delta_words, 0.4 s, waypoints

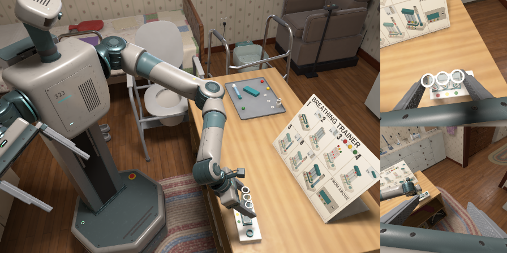R -327 529 377, 75 62 -24, -49 28 -82, 128. L 151 916 525, 57 82 4, 8 0 -100, 86. Base. Camera 1780, -5 70 71, 100 7 0

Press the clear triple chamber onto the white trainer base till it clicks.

R left 2 up 1 away 1 tipaway 0 L left 2 down 20 away 2 close 12 B501500499
